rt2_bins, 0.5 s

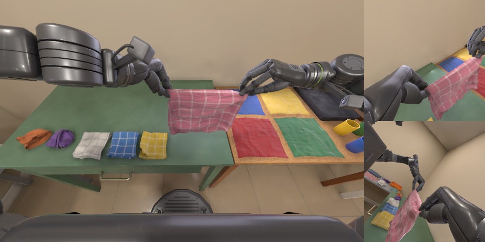R 367 -188 1170, 6 71 -70, 7 70 71, 0, tips 14 43 125, 21 53 126, 3 50 125, -12 47 122, -28 49 109. L 367 42 1170, 9 -40 -91, -96 21 -18, 0, tips 14 -42 125, 21 -51 126, 6 -48 125, -12 -47 122, -28 -49 110. Base. Head 0 52. Camera 73 -1 1417, 60 0 -80, 0 -100 0

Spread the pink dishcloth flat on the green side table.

0 130 132 105 124 128 124 255 128 128 128 128 128 128 128 128 128 128 128 128 128 128 128 130 132 105 130 134 127 255 128 128 128 128 128 128 128 128 128 128 128 128 128 128 128 128 128 128 128 128
